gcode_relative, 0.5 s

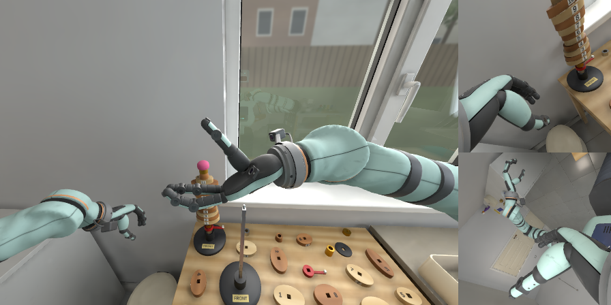R 335 66 535, -9 85 52, -32 48 -82, 81, tips 13 -11 103, 18 89 104, 3 89 106. L 461 300 224, 0 -21 -98, -100 -1 0, 34, tips 13 -16 104, 18 -63 105, 4 -63 105. Base. Head 3 18. Camera 162 6 629, 90 5 -43, 5 -100 -1

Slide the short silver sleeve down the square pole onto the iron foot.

T1 G91 G1 X165.6 Y-132.9 Z11.3 A77.7 B81.3 C44.3 S80.6
T2 G91 G1 X0.0 Y-0.3 Z0.1 A0.0 B0.0 C0.0 S33.9
